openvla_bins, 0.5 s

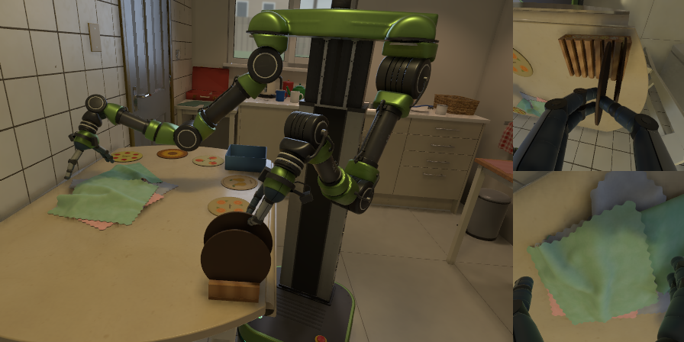R -616 -3 1171, -6 93 36, 34 -32 88, 126, tips 0 -97 131, 12 98 132, -12 97 132. L -9 109 727, -48 73 48, -14 48 -86, 0, tips 0 8 143, 12 -6 146, -12 -6 146. Base. Camera 1342, 6 -93 -36

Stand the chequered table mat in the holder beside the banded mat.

128 128 128 128 128 128 255 128 128 128 128 128 128 128 128 128 128 130 129 127 128 129 1 128 129 129 128 128 127 128 128 128 128 128 128
